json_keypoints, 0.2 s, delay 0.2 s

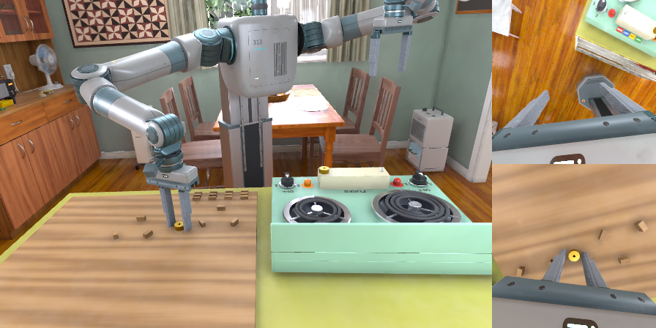R 506 -532 24, 0 0 -100, -79 -62 0, 41. L 459 262 329, 0 0 -100, 0 -100 0, 128. Base. Camera 1249 -691 507, -82 41 -40, 47 88 -5
{"right": {"points": [506.6, -531.3, 143.9, 530.3, -512.7, 23.8, 482.1, -550.3, 24.0]}, "left": {"points": [459.3, 261.5, 449.3, 459.1, 187.6, 329.2, 459.1, 335.6, 329.4]}, "base": [0.0, 0.0, 0.000]}

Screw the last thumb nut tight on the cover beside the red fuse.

{"right": {"points": [506.6, -531.6, 143.3, 514.6, -525.4, 23.3, 497.9, -538.4, 23.4]}, "left": {"points": [459.2, 261.6, 449.4, 459.0, 187.5, 329.5, 459.0, 335.5, 329.4]}, "base": [0.1, 0.0, 0.000]}
